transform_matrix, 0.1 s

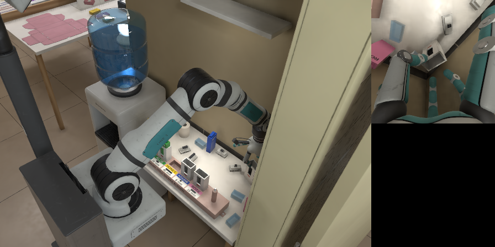R 668 -114 138, 9 -2 -100, 96 -27 9, 50, tips 0 -33 147, 113 -37 129, 20 27 147, -20 27 146, -112 -36 129. Base. Camera -191 -551 1185, 51 53 -68, 74 -68 3
matrix: 0.269 0.959 0.086 0.668 0.963 -0.268 -0.020 -0.114 0.004 0.089 -0.996 0.138; gripper: 0.050; thumb: 0.000 -0.033 0.147; index: 0.113 -0.037 0.129; middle: 0.020 0.027 0.147; ring: -0.020 0.027 0.146; little: -0.112 -0.036 0.129
base: 0.000 0.000 0.000

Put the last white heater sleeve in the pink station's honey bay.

matrix: 0.269 0.959 0.086 0.669 0.963 -0.268 -0.024 -0.114 0.000 0.090 -0.996 0.127; index: 0.112 -0.037 0.129; middle: 0.020 0.027 0.146; little: -0.113 -0.036 0.129
